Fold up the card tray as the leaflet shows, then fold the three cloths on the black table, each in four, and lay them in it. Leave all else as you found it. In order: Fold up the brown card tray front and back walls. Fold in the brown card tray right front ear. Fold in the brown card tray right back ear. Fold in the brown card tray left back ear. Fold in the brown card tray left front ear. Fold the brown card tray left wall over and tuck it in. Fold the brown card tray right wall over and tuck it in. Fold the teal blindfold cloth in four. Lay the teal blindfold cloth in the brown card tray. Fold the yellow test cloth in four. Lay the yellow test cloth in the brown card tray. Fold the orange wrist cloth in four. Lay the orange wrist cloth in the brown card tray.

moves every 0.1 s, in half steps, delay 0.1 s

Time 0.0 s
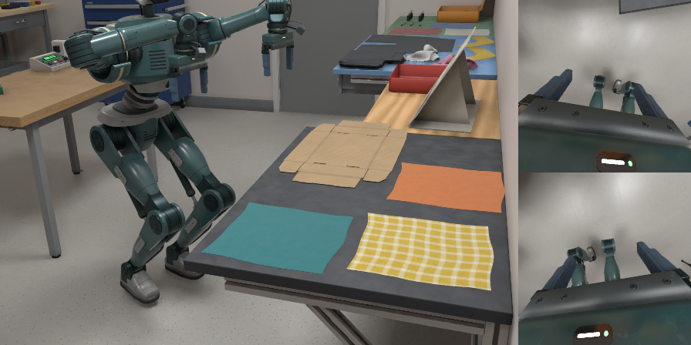C522 R444608682500600500435500424110e378564648 L513602732500600500436500423110e516557807

hold
B502499501
B509496504
B518492509
B527488514
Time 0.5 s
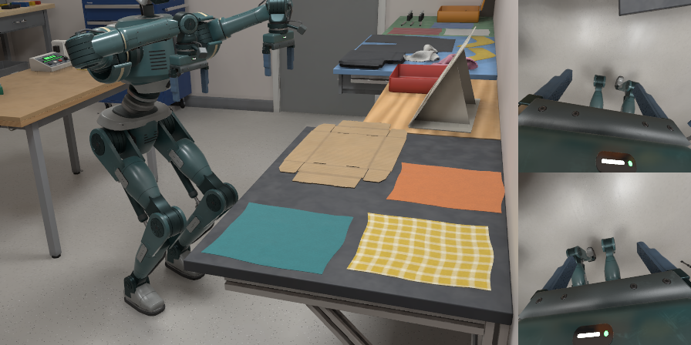C522 R446608680500600500436500424110e379564646 L514602731500600500437500423110e517557806

B536484518
B544481521
B550479524
B555477527
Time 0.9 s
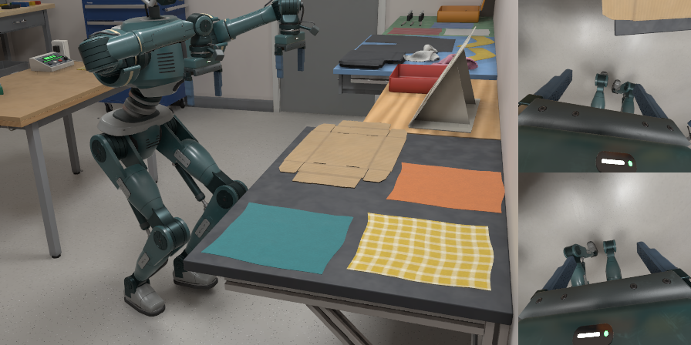C522 R459608667500600500440500420110e393564632 L525602722500600500441500419110e522557798

B559475530
B563473531
B565473531
B565473532
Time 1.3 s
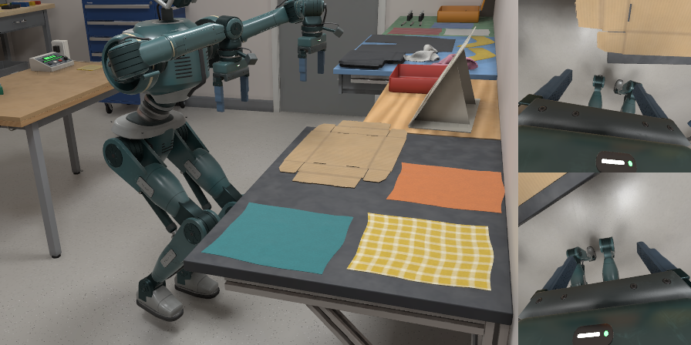C522 R481608648500600500447500415110e418564608 L542602709500600500448500414110e532557785

B565473533
B562473531
B557475528
B553477526
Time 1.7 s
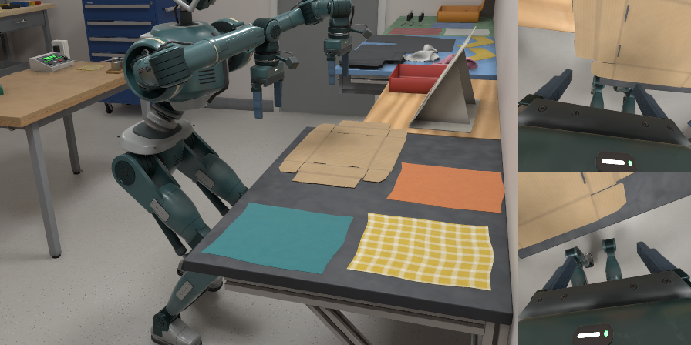C522 R506608631500600500455500411110e447564585 L561602697500600500457500410110e545557772

B547480523
B541483520
B533486517
B524489512
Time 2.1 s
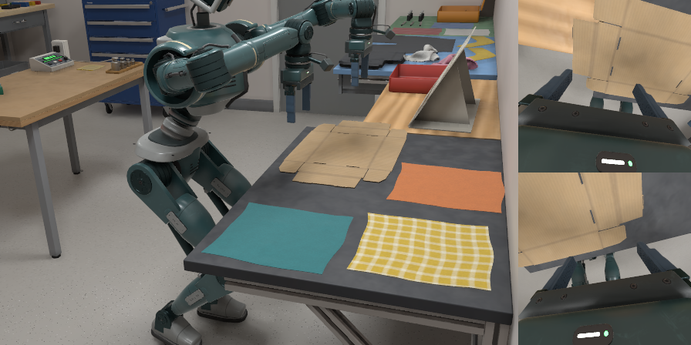C522 R525608620500600501461501408110e470564569 L576602689500600500463500407110e555557762

B515493508
hold
hold
hold
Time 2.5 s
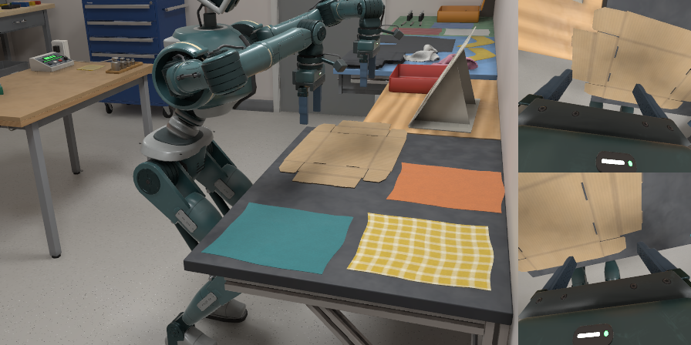C522 R531608617500600500463500407110e479564564 L580602687500600500465500407110e559557759

hold
hold
hold
R506508506 L504510492500514500500
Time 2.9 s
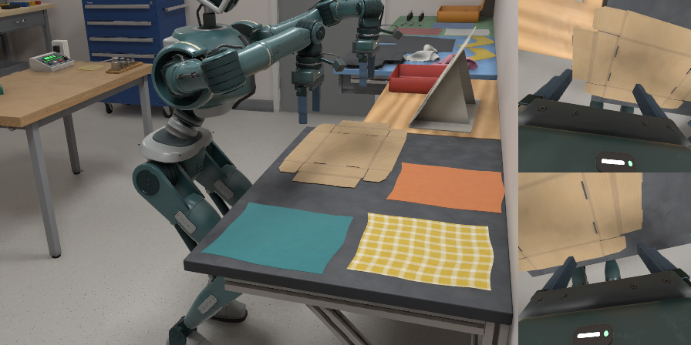C522 R530608617500600500463500407110e479564564 L579602688500600500464500407110e558557759

R514518510 L510522482500526502495
R518524514 L512528478500532502500
R518524514 L512528478498534502496
R518522514 L512526478498534500500
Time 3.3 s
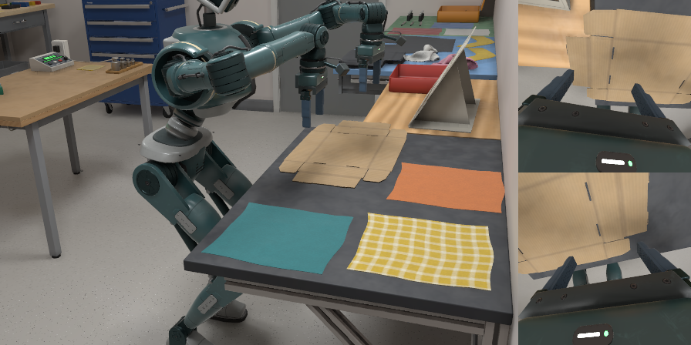C522 R533611620500600500463500407110e481566565 L581606684499600500448500415103e560560756

R518522514 L512528478500534500500
R516522512 L512526478500532502500
R518522514 L512526480500532502496
R518522514 L512526480498532502500
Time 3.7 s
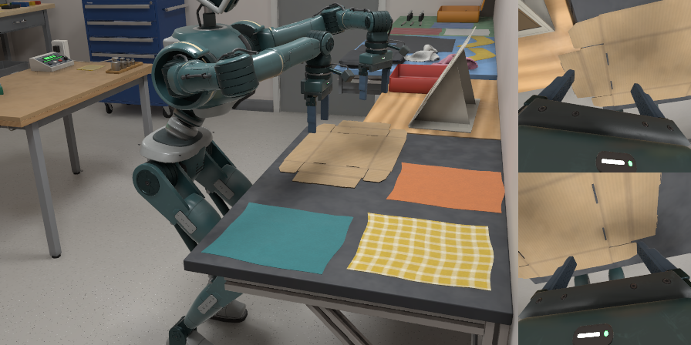C522 R537616622500600500463500407110e486567567 L584612679498600500429498430099e562563752

R516524514 L512526478498534500500e506512478
R516524512 L512526478498534500500e504506478
R518522514 L512526480500532502495e504510476
R518522514 L510526480500532502500
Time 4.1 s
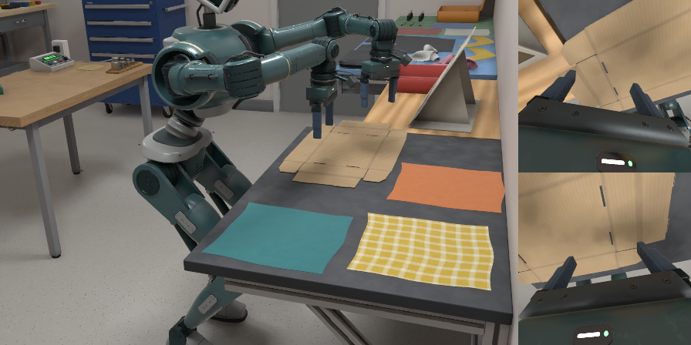C522 R541621625500600500463500407110e490569569 L586617675497600500414497449095e563566747

R518522514 L512526478500532502500
R516520512 L512524478498532500500
R516522514500498500500 L512526480498532500496
R518522514 L512526480498532500500
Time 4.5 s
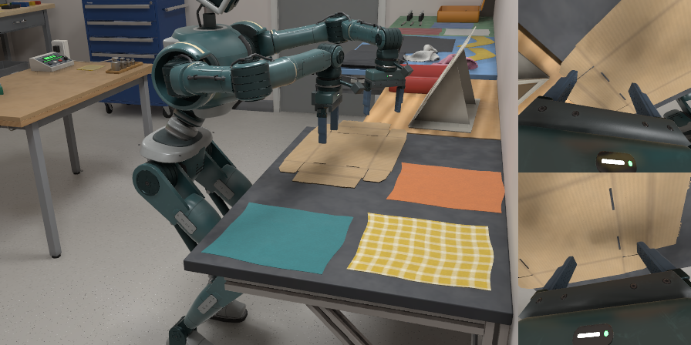C522 R544626628500600500463500407110e494571572 L589623671496600500404496471090e564569741

R518522514 L512526478500532502497
R518522514 L510526478500532502500
R516522512 L512526480500534502500
R516522514 L512528480498534500500
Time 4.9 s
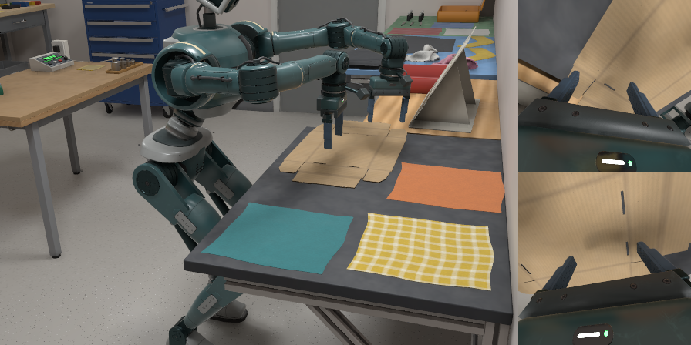C522 R548631631500600500464500407110e498574575 L591628666494600501400494495087e565573735

R518522514 L512526480498532500496
R518524514 L512526480500532502500
R518522512 L512526478500532502497e496510466
R516522514 L512528478498534500500e496508470
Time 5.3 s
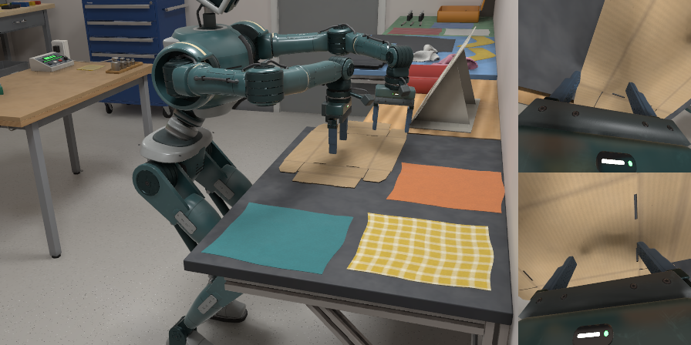C522 R552635634500600500464500407110e501576578 L594634662493600502402493519080e564577729

R516520512 L512524482498532500500
R510514508 L506516488500520500500
hold
L500500500
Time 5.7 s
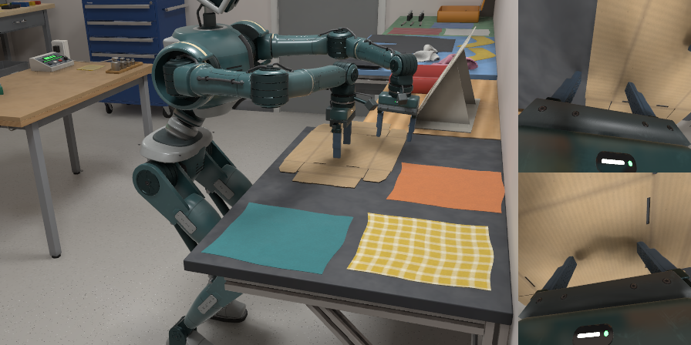C522 R554639636500600500464500407110e504578581 L596638658494600503407493537080e563579723

hold
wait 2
R500504500 L500502500
R500508500 L500506500
R500510500 L500510500
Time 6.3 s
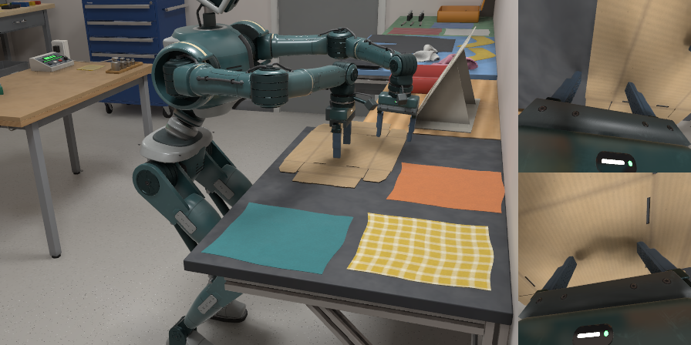C522 R554639636500600500464500407110e504578581 L596638658494600503407493536080e563579723

R500510500 L500510500
R500510500 L498510500
R500510500 L498510500
R500510500 L500508500
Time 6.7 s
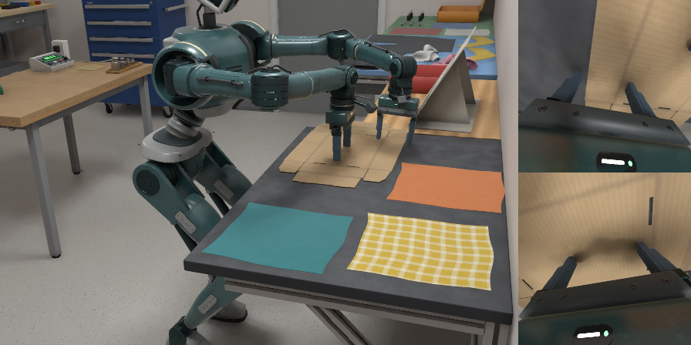C522 R554641636500600500464500407110e504579581 L595640658494600503407493536080e564580723

R500508500 L500508500
R500504500
hold
hold
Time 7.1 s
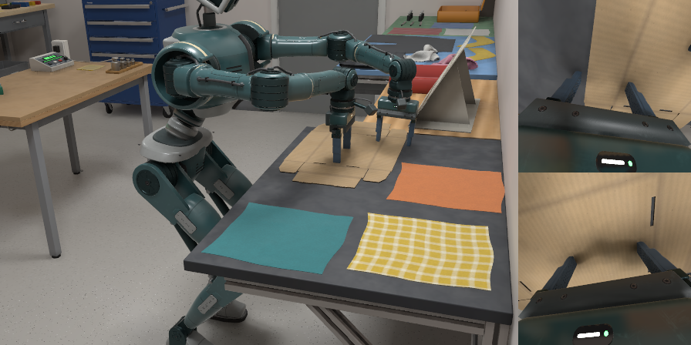C522 R554642636500600500464500407110e504580581 L595642658494600502407494536080e564581723

R500504500 L496502502
L494502504
R500506500 L492500504
L492500504
L492500502
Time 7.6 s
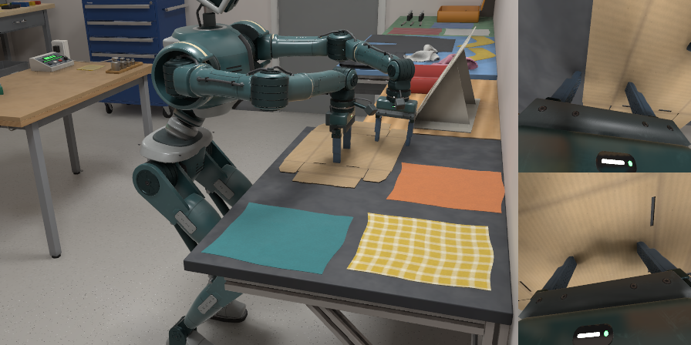C522 R554642636500600500464500407110e504580581 L594642659494600502407494536080e564581725

L494500502
L492500502
L492500502
L494498502
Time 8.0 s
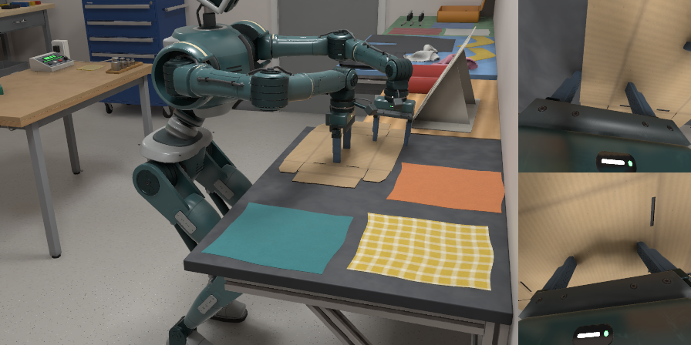C522 R554642636500600500464500407110e504580581 L593642660494600502407494536080e564580726

L496496500
L498494500
L498492500
L498490500
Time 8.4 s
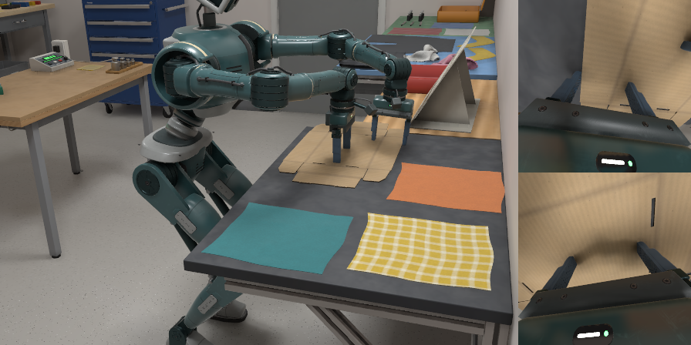C522 R554642636500600500464500407110e504580581 L592641660494600503407494536080e564580727

L498490500
L500490500
L500488500
L498488500
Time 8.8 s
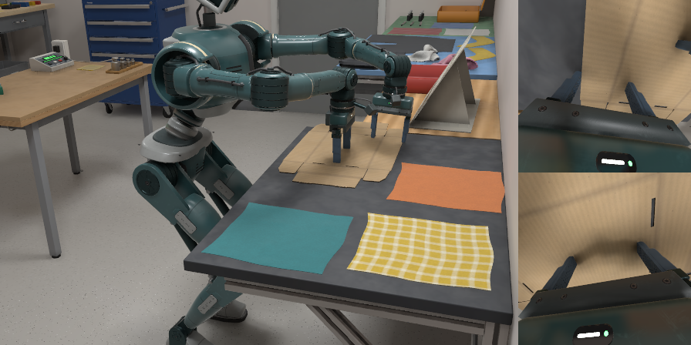C522 R554642636500600500464500407110e504580581 L592639660494600503407493536080e564579727

L496486502
L496486502
L496486502
L496488502
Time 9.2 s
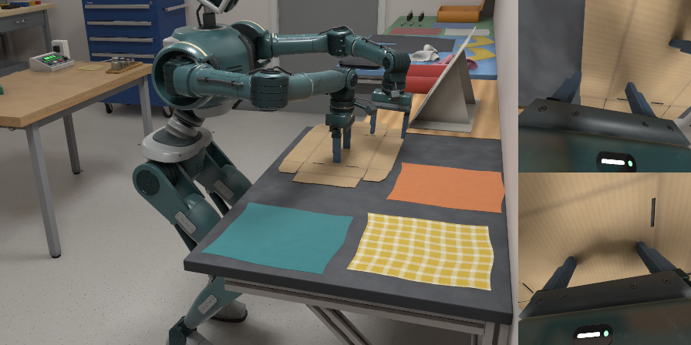C522 R554642636500600500464500407110e504580581 L591636660494600502407493536080e564578728

L494488502
L494488502
L492488502
L492488504
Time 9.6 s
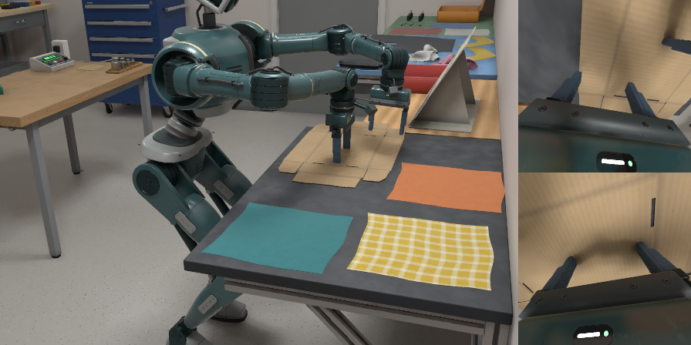C522 R554642636500600500464500407110e504580581 L590633661494600502407493536080e564577729

L492490504
hold
hold
hold
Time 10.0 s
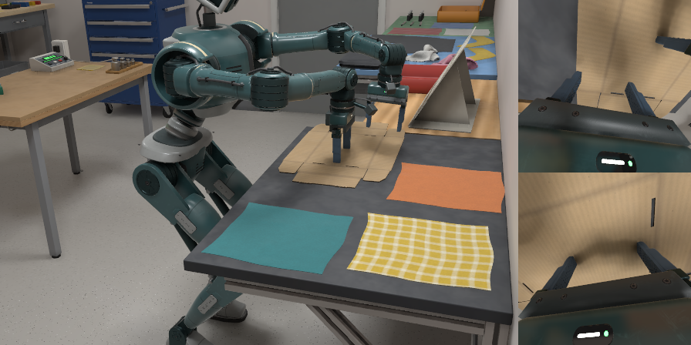C522 R554642636500600500464500407110e504580581 L588631661494600502407493536080e564576730

R500508500 L504508496500500500504
R500510500 L508516492500498500507
L512520490500498498500
R500512500 L512522490500498498503
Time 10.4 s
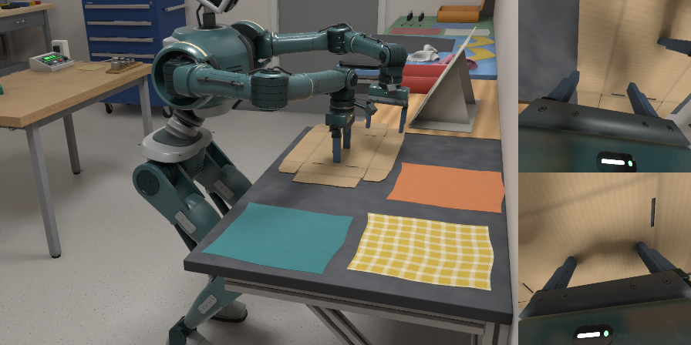C522 R554642636500600500464500407110e504580581 L589633661494600502407493536087e564576729

L512522490498496498500e498502492
R500514500e500500500 L510522490
L506516494
L502516498
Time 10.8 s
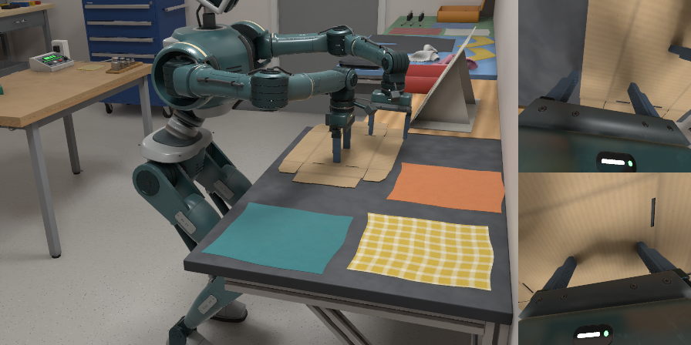C522 R554642636500600500464500407110e504580581 L591637659495600501406495534090e564577727

L502516500
L502516500
L502516500
L500514500
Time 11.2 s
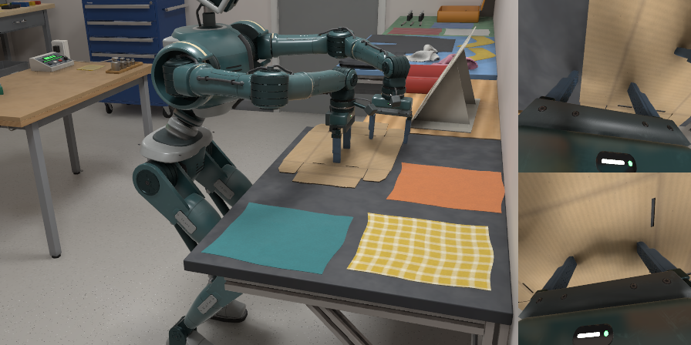C522 R554642636500600500464500407110e504579581 L591640658495600502406495534090e564579726

L498510502
L496504502
L494502504
L492502502
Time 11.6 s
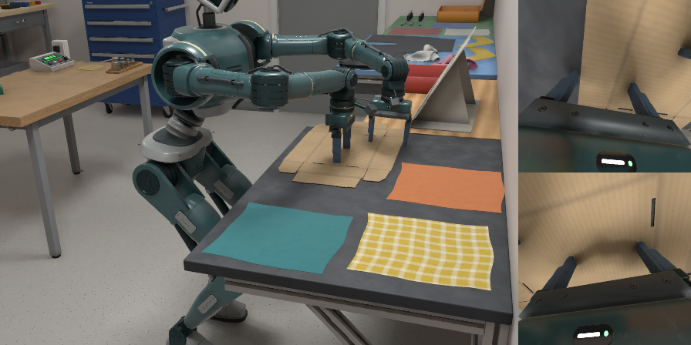C522 R554642636500600500464500407110e504579581 L591642659496600501406495534090e564580727

L494500502
L492500502
hold
hold
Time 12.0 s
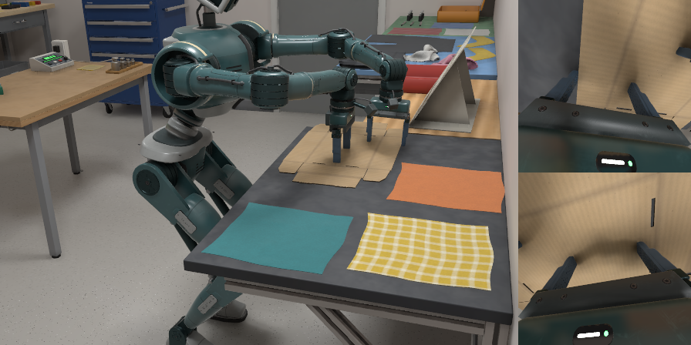C522 R554642636500600500464500407110e504579581 L590642659496600501406496534091e564580728

hold
L496500500
L496496500
L496494500
L496492498
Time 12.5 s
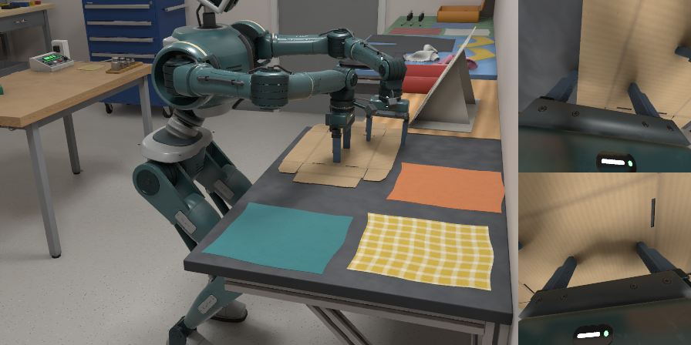C522 R554642636500600500464500407110e504579581 L590641659496600501406496534091e564580728

L496492498
L496490498
L496490498
L496490498
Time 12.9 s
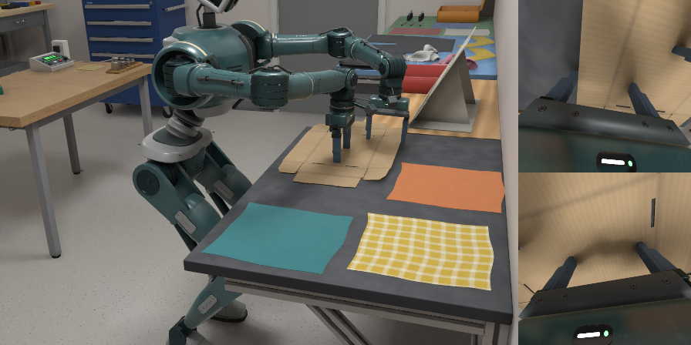C522 R554642636500600500464500407110e504579581 L590640660496600502406495534091e564579728

L496492498
hold
hold
hold
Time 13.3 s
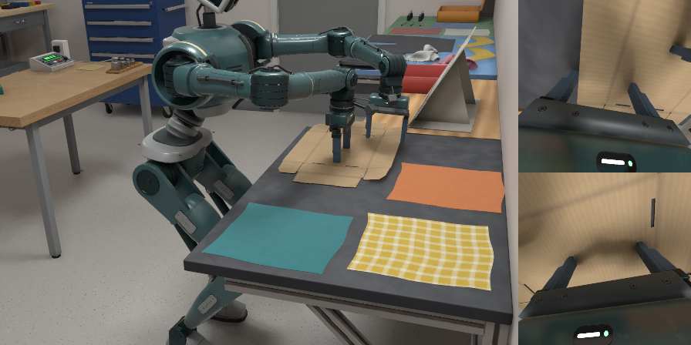C522 R554642636500600500464500407110e504579581 L589639659495600502406495534090e564579728

hold
hold
R494498502500500500500 L504500498
R488480508500498500500 L508498496
R486464512 L508496496
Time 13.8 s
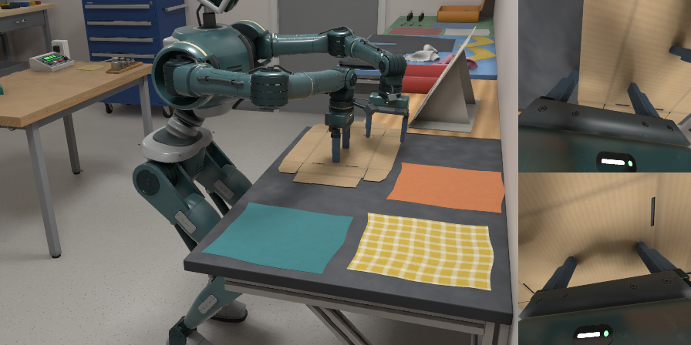C522 R554642636500600500465500406110e504579581 L589639659495600502406495534090e564578728

R482460514500498500500 L506494496
R466476528 L506496494
R446492543 L506496492
R436498553 L500498480
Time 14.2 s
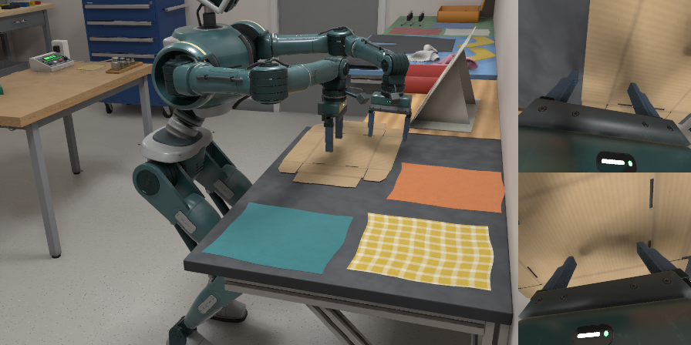C522 R548636641500600500466500406110e504576581 L591638658495600502406495534090e564578727

R435500555 L490500466
R435500555 L484504458
R434500553 L486504458
R436500553e518488526 L486502458
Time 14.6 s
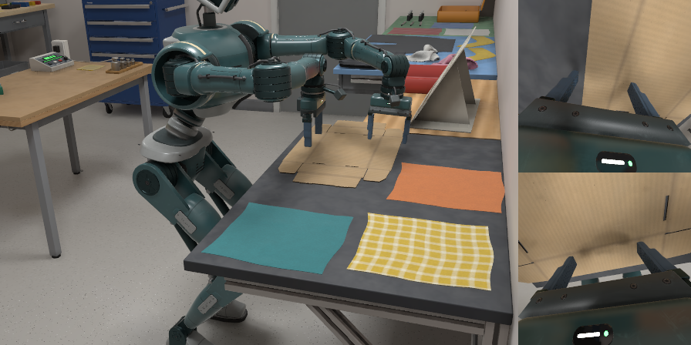C522 R534635653500600500466500406110e506575583 L589638651495600502406495534090e563579721

R436502551e520490530 L486502458
R440506543 L484502460
R444510533 L486504462
R446512527 L492508476
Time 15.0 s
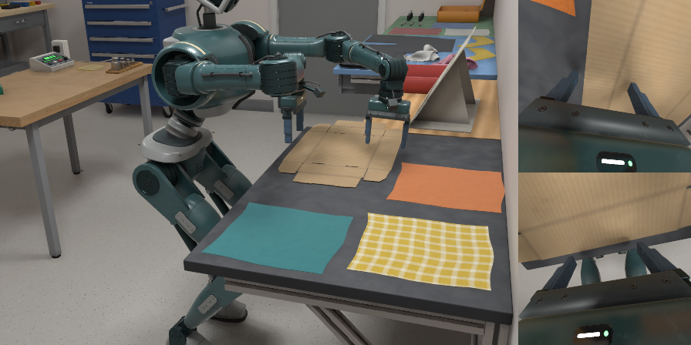C522 R521636663500600500466500406110e510574588 L586638642495600502406495534090e560580712

R450514524 L498510490
R470522516 L500510500
R488532506 L500512500
R500538500 L500512500
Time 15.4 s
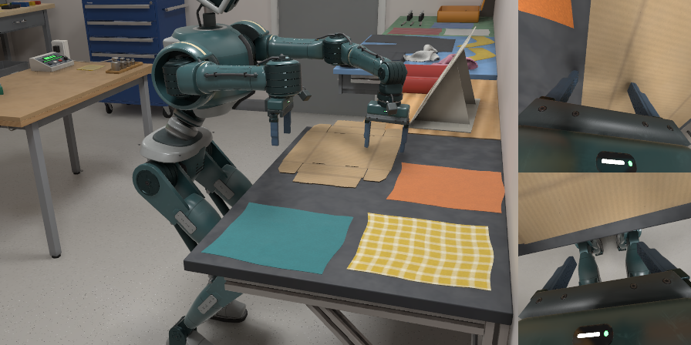C522 R513640667500600500466500406110e512575592 L585640640495600502406495534090e559581709

R502536500 L500512500
R500522500
R500508500
hold
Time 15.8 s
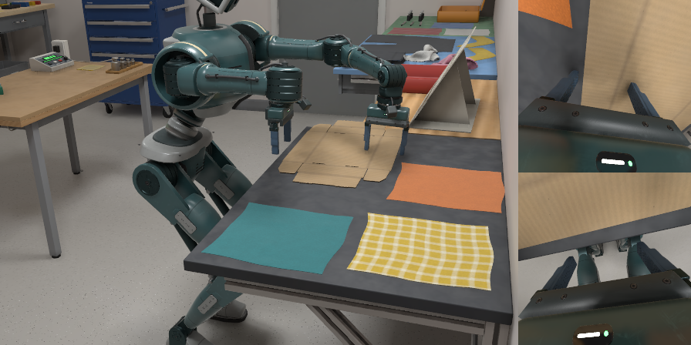C522 R513646667500600500466500406110e513579593 L585642640495600501406495534090e559582709

hold
L494500502
L488500504e506492512
L484500506e502490510
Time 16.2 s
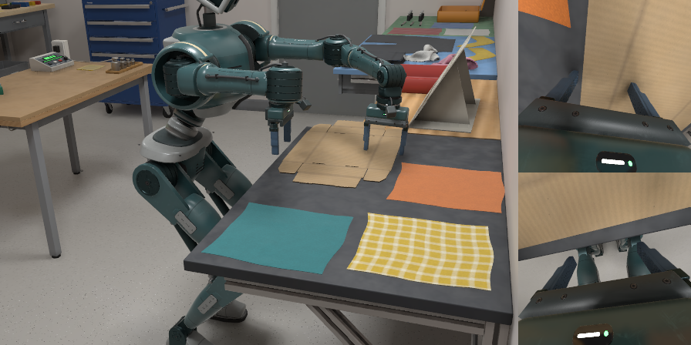C522 R513646667500600500466500406110e513580593 L584642640495600501406495534090e559582709

L484500506
L484502506
L484500506500500500500
L484500506
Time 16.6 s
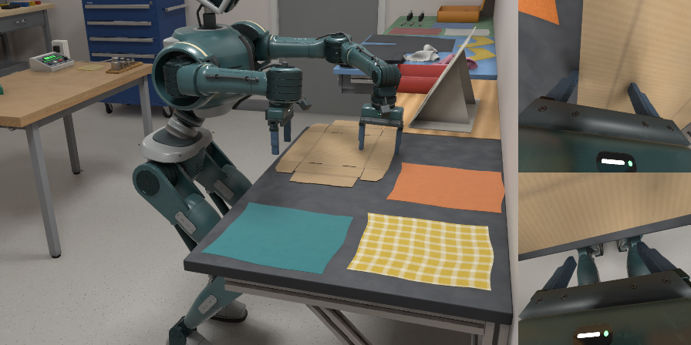C522 R513646667500600500466500406110e513580593 L581642642496600501406496534090e560580712

L484500506
L484500506
L484500506
L486500506
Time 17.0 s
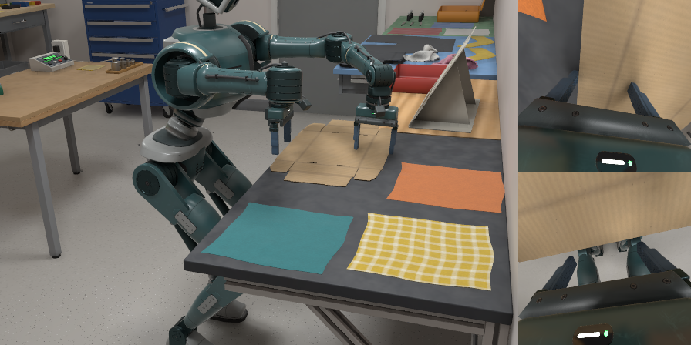C522 R513646667500600500466500406110e513580593 L578642643496600501406496534090e561580715

L486500504
L490500502
hold
hold
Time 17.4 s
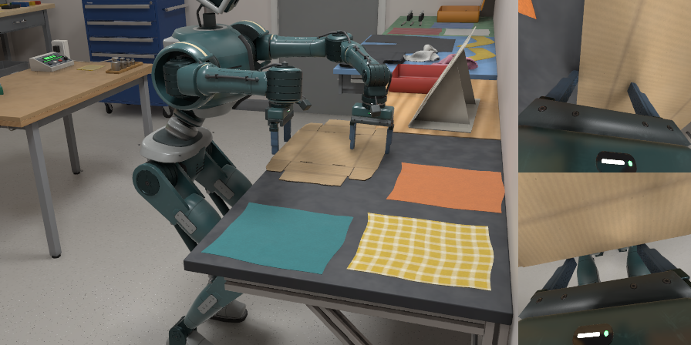C522 R513646667500600500466500406110e513580593 L575642644496600501406496534090e562580716

L498500502
L496500502
L494500502
L496500502
L496500502
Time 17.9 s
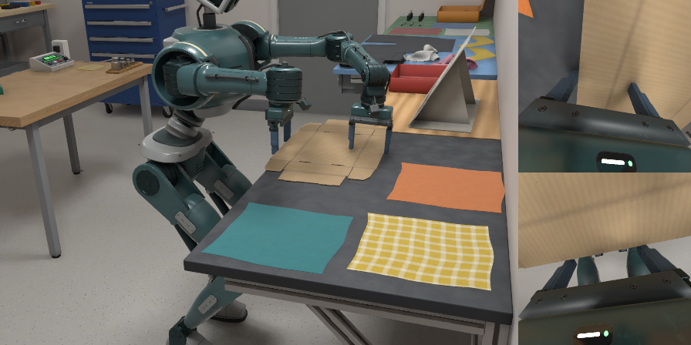C522 R513646667500600500466500406110e513580593 L574642644496600501406496534090e562580717

hold
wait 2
R504498500 L496500500
R504496498 L496498500
R504494498 L496494500
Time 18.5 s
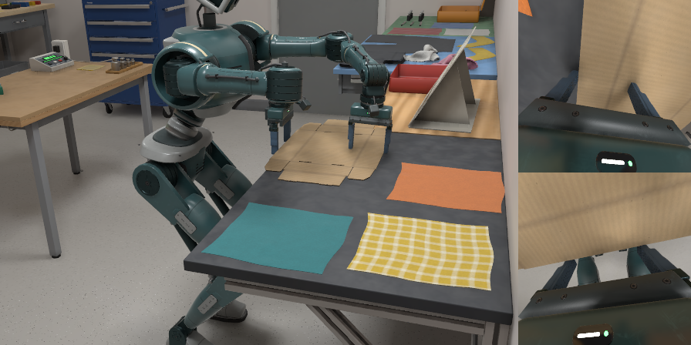C522 R513646667499600500465500406110e513580593 L574642644496600501406496534091e562580717

R504492498 L496492500
R504488500 L496490500
R506486500 L494488500
R506486498 L494488500
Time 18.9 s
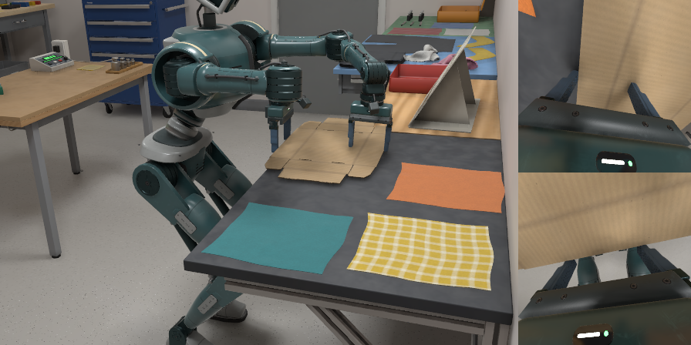C522 R513644667499600500465500406110e513579592 L574640644496600501406496534091e562579717

R508486498 L492486500
R508484496 L490486502
R512484496 L488484502
R514484496 L486486502
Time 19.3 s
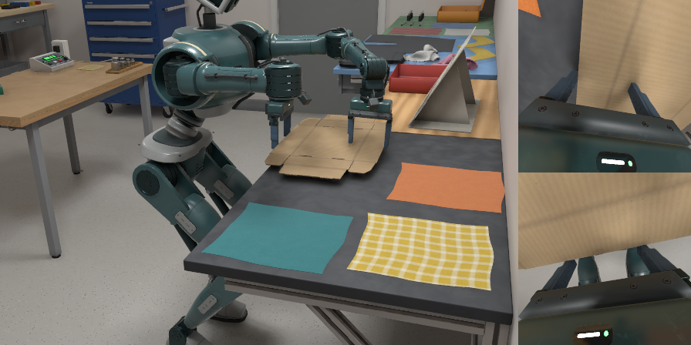C522 R513641667499600500466500406110e512577592 L574637645497600501406497533092e562578718

R516484496 L484486502
R518484494 L482488502
hold
L482500502502502506507
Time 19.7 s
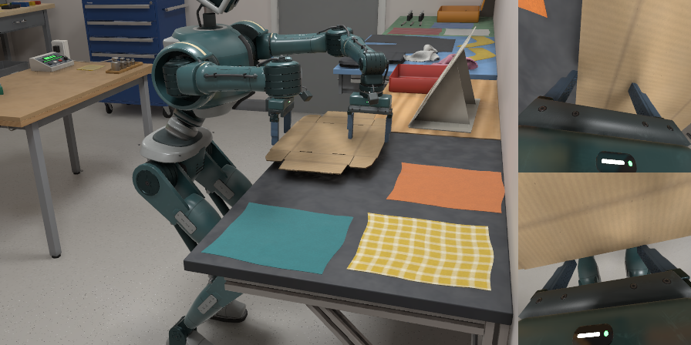C522 R513639666498600501466500406110e512576592 L574634645499600501406498533093e562576719

hold
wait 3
L480506502500502502500
L480508502498502498500
L482508502498504496500
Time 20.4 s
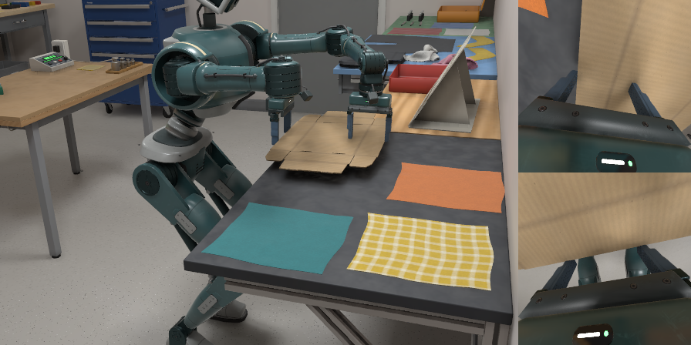C522 R513639666497600501466500406110e512576592 L574634645500600500406500533093e562576719

L482508502498504496500e502494506
L482508502498502496500e502494508
L482508500498502494500e500492508
L482510500498502494500e500496508
